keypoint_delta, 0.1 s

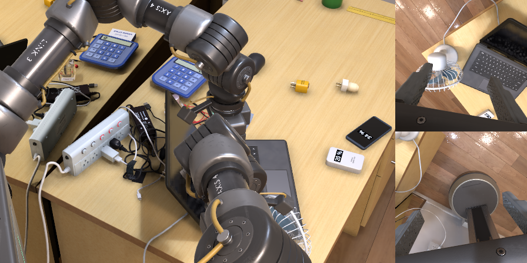R 79 920 654, 0 100 0, 31 0 -95, 110. L 84 939 918, 2 100 -2, -26 2 97, 77. Camera 1337, 2 69 72, 100 -3 0

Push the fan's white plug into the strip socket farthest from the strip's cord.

R499500501500500500500499500 L472525547518501449490496525
